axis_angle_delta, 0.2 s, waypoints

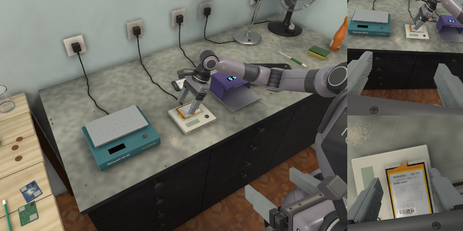R 500 -433 62, 38 21 -90, 50 -87 1, 71. L 361 79 337, 35 -82 -45, -93 -38 -3, 94. Camera 552 320 777, 0 -70 -72, -100 0 0

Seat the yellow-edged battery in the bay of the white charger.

right position: -1.0 0.4 3.8; rotation: -0.46 0.65 0.61 0.1; gripper: 9.4
left position: 0.0 0.0 0.0
